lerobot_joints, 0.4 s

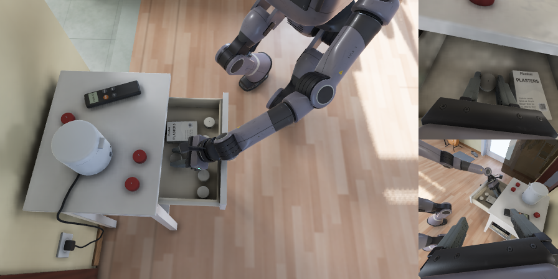R joints 67 54 -28 100 -71 89 -47, 460 -230 379, 24 74 -62, 96 -8 28, 94. L joints 56 10 -40 37 -107 47 -48, 683 119 26, 49 -56 -67, -73 -68 3, 35. Torso joints 172. Camera 804 415 912, -25 -28 -93, -73 68 -1
{"right_j1.pos": 67.1, "right_j2.pos": 54.0, "right_j3.pos": -27.9, "right_j4.pos": 99.6, "right_j5.pos": -70.9, "right_j6.pos": 89.4, "right_j7.pos": -46.9, "right_grip.pos": 100, "left_j1.pos": 55.5, "left_j2.pos": 10.2, "left_j3.pos": -40.1, "left_j4.pos": 37.0, "left_j5.pos": -107.5, "left_j6.pos": 47.5, "left_j7.pos": -48.1, "left_grip.pos": 38, "t1.pos": 172.4}

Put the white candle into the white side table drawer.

{"right_j1.pos": 67.1, "right_j2.pos": 53.9, "right_j3.pos": -27.9, "right_j4.pos": 99.5, "right_j5.pos": -70.9, "right_j6.pos": 89.4, "right_j7.pos": -46.9, "right_grip.pos": 100, "left_j1.pos": 55.6, "left_j2.pos": 9.5, "left_j3.pos": -39.9, "left_j4.pos": 35.1, "left_j5.pos": -106.9, "left_j6.pos": 46.8, "left_j7.pos": -49.7, "left_grip.pos": 64, "t1.pos": 172.3}
